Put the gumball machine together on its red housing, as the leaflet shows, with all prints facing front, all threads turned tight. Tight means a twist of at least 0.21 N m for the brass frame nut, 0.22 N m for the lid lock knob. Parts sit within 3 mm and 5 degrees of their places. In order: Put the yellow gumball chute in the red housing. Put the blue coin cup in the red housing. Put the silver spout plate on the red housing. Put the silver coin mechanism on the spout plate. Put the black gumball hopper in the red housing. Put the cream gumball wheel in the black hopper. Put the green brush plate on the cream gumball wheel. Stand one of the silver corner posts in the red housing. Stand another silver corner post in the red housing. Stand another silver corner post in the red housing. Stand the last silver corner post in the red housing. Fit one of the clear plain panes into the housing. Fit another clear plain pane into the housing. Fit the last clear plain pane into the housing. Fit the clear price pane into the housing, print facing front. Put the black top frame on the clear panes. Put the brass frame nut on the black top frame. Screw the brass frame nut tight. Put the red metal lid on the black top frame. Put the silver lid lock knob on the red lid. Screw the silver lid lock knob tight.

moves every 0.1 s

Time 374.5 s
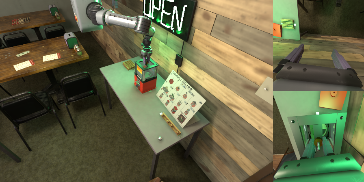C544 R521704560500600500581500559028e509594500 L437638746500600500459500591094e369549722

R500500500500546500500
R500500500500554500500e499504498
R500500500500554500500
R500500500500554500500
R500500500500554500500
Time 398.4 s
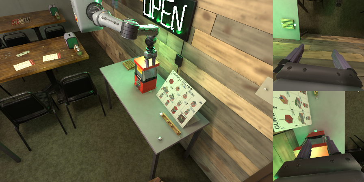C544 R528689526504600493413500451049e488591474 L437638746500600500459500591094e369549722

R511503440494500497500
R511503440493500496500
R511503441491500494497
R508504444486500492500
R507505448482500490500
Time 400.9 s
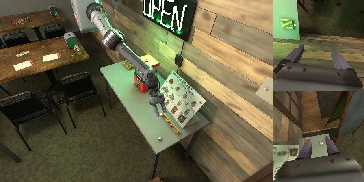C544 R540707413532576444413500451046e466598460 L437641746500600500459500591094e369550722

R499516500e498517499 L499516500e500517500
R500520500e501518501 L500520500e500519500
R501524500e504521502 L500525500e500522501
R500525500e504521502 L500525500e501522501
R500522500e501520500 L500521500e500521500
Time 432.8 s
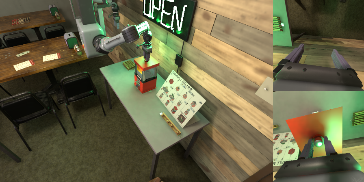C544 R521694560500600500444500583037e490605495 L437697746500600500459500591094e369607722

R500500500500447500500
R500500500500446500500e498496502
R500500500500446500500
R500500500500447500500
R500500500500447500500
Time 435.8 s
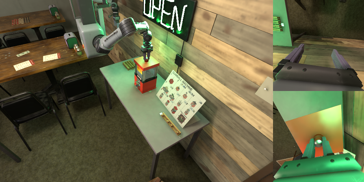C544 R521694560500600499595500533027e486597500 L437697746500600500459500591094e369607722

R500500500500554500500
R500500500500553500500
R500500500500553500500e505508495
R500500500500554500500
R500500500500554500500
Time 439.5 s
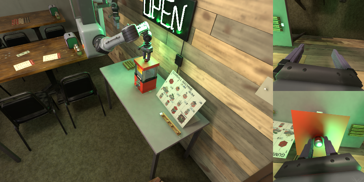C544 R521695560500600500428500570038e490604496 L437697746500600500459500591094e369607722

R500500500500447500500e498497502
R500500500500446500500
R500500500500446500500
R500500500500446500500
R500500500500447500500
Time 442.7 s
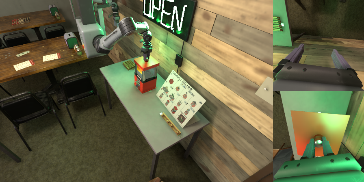C544 R521695560500600500572500570027e485596500 L437697746500600500459500591094e369607722

R500499500500523500500
R500499500500546500500
R500499500500553500500
R500499500500553500500
R500499499500553500500e505508495
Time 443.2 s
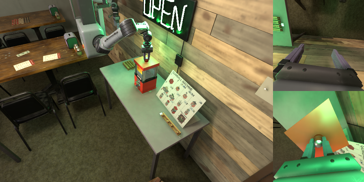C544 R521695561500600499600500502027e486598499 L437697746500600500459500591094e369607722

R500499499500554500500
R500499500500554500500
R499499500500553500500
R499499500500553500500
R499499500500554500500e503508495
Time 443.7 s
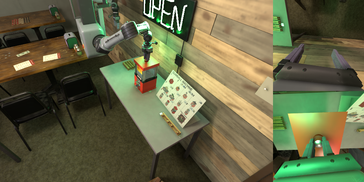C544 R521695560500600500554500416027e489601498 L437697746500600500459500591094e369607722

R499499500500554500500
R499499500500553500500
R499499500500553500500
R499499500500554500500
R499499501500554500500
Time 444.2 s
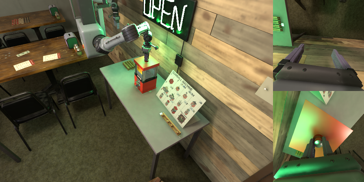C544 R521695560500600500465500406027e490605496 L437697746500600500459500591094e369607722

R499499501500553500500e499498500
R499499501500553500500
R499499501500554500500
R499499501500554500500
R500499501500553500500
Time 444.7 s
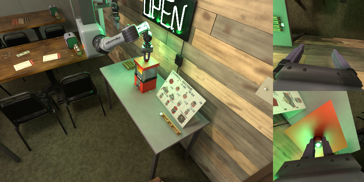C544 R521695560500600500400500492027e490605495 L437697746500600500459500591094e369607722

R500499501500553500500e498495502
R500499501500553500500
R500499501500554500500
R500499501500554500500
R500499501500553500500
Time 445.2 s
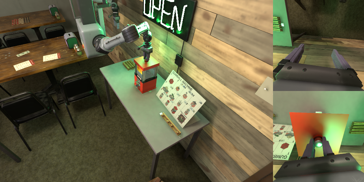C544 R521695560500600500441500581027e490605495 L437697746500600500459500591094e369607722

R501499501500550500500
R501499501500531500500
hold
R501499500500502500500
hold
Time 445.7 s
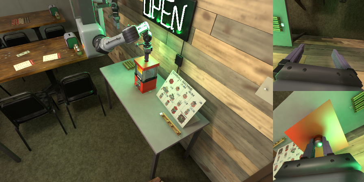C544 R521695560500600500486500599027e491606495 L437697746500600500459500591094e369607722

hold
R501499501500499500511
hold
hold
hold
hold
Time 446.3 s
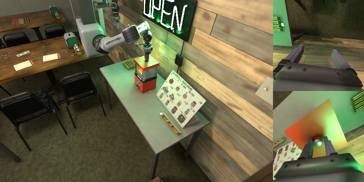C544 R521695561500600500485500599038e491606495 L437697746500600500459500591094e369607722

hold
R499500499500496500500
R500500499500477500500e500501500
R500500500500457500500
R500500500500449500500
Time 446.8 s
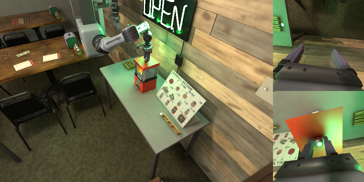C544 R521695560500600500444500583038e490606495 L437697746500600500459500591094e369607722

R500500500500447500500
R500500500500447500500e498496502
R500500500500447500500
R500500500500446500500
R500500500500446500500
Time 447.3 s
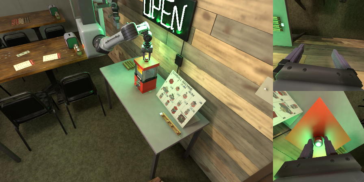C544 R521695560500600500400500495038e489602496 L437697746500600500459500591094e369607722

R500500500500447500500e498496502
R500500500500447500500
R500500500500447500500
R500500500500447500500
R500500500500447500500
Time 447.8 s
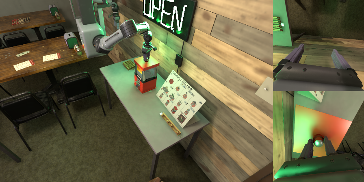C544 R521695560499600500451500413038e487599499 L437697746500600500459500591094e369607722

R500500500500446500500e498496502
R500499500501446500500
R500500500501447500500
R500500500500447500500e501501499
R499500500500447500500
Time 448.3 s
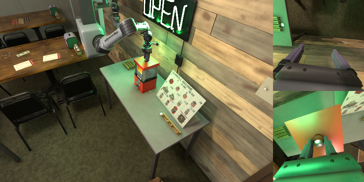C544 R521695560499600500540500409038e486597500 L437697746500600500459500591094e369607722

R500500500500446500500e499498501
R500500500500446500500
R500500500500447500500e502504497
R500500500500447500500
R500500500500447500500
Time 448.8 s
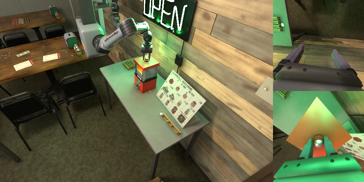C544 R521695560500600499600500497038e486597500 L437697746500600500459500591094e369607722

R500499500500446500483e498498500
R500500500500446500500
R501501500500451500500
R500500500500470500500
R500500500500489500500
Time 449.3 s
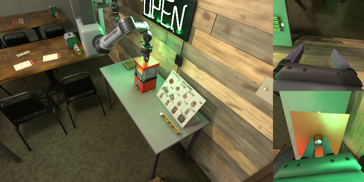C544 R521695560501600499573500568027e485595501 L437697746500600500459500591094e369607722

hold
R500500500500500500492
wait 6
R500501500500524500500e504506496
R500501500500547500500
R500501500500553500500
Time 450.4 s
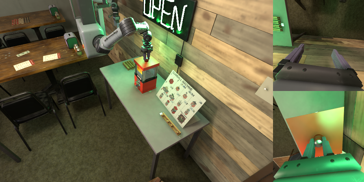C544 R521695560500600499587500549027e486597500 L437697746500600500459500591094e369607722

R500501500500554500500
R500501500500554500500
R500501500500554500500e505509494
R500501500500554500500
R500501500500554500500
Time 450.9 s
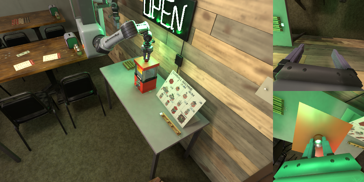C544 R521695560500600499582500442027e488601498 L437697746500600500459500591094e369607722

R500501500500554500500
R499501500500554500500
R499501500500554500500e504509495
R499501500500554500500
R499501500500554500500
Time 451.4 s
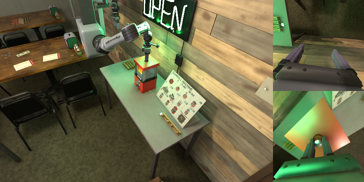C544 R521695560499600500492500400027e490604496 L437697746500600500459500591094e369607722

R499501500500555500500
R499501501500555500500
R500501501500554500500e499498501
R500501501500553500500
R500501501500554500500
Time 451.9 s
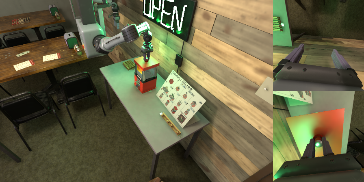C544 R521695560500600501410500456027e490605495 L437697746500600500459500591094e369607722

R500501501500554500500
R500501501500554500500
R500501501500554500500e499496503
R500501501500554500500
R500501501500554500500
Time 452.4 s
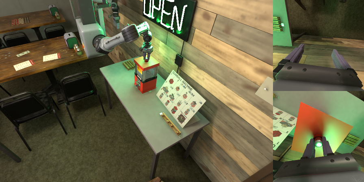C544 R521695560500600500416500555027e490605495 L437697746500600500459500591094e369607722

R500501501500551500500
R500501500500533500500
R499500500500484500500
hold
hold
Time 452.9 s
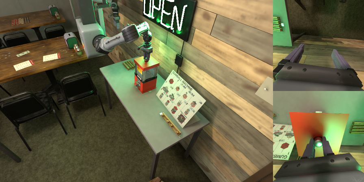C544 R521695560501600500434500575027e490605495 L437697746500600500459500591094e369607722

hold
hold
R500500501500512501500
R500500501500526501500
R499500500500532501500
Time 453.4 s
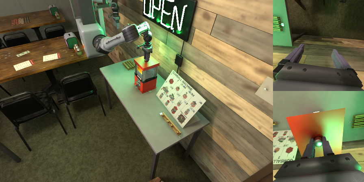C544 R521695560500600500452500588027e490605496 L437697746500600500459500591094e369607722

R499500500500531500500
R499500501500520500500
hold
hold
hold
R500500501500502500511
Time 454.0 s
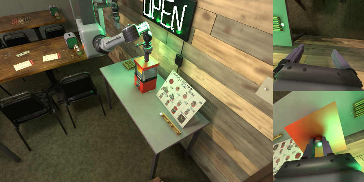C544 R521695560500600500473500596027e490605496 L437697746500600500459500591094e369607722

hold
hold
hold
hold
hold
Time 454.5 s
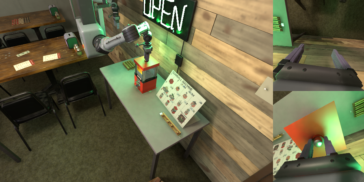C544 R521695561500600500474500597038e491605496 L437697746500600500459500591094e369607722

R500500499
hold
hold
hold
R500489500
